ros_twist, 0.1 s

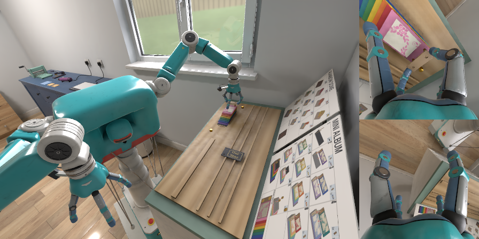R 456 -163 208, -1 -1 -100, 0 100 -1, 126, tips 0 -73 123, 72 0 123, 0 72 123, -72 0 123. L 229 662 77, -1 0 -100, -94 -34 0, 55, tips 0 35 123, 90 0 114, 0 -33 123, -91 0 113. Base. Camera 814 -109 611, -70 44 -56, 60 79 -13

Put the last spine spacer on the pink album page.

right_twist: {linear: {x: 0.000, y: 0.000, z: 0.000}, angular: {x: 0.00, y: 0.00, z: 0.00}}
right_gripper: {position: 0.126}
right_thumb: {thumb_x: 0.000, thumb_y: 0.000, thumb_z: 0.000}
right_index: {index_x: 0.000, index_y: 0.000, index_z: 0.000}
right_middle: {middle_x: 0.000, middle_y: 0.000, middle_z: 0.000}
right_ring: {ring_x: 0.000, ring_y: 0.000, ring_z: 0.000}
left_twist: {linear: {x: 0.002, y: -0.003, z: -0.040}, angular: {x: 0.00, y: 0.00, z: 0.00}}
left_gripper: {position: 0.041}
left_thumb: {thumb_x: 0.000, thumb_y: 0.000, thumb_z: 0.000}
left_index: {index_x: 0.000, index_y: 0.000, index_z: 0.000}
left_middle: {middle_x: 0.000, middle_y: 0.000, middle_z: 0.000}
left_ring: {ring_x: 0.000, ring_y: 0.000, ring_z: 0.000}
cmd_vel: {linear: {x: 0.000, y: 0.000}, angular: {z: 0.00}}
